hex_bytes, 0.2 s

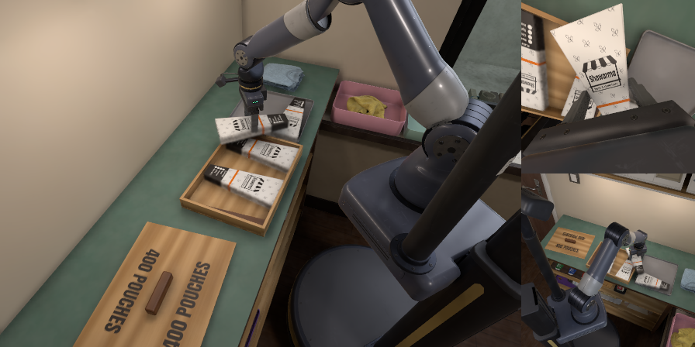R -18 614 787, 0 100 0, -27 0 96, 73. Base. Camera 1493, 1 74 67, 100 -2 0

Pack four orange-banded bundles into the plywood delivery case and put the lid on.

8A357880A809802B9A63A800800800
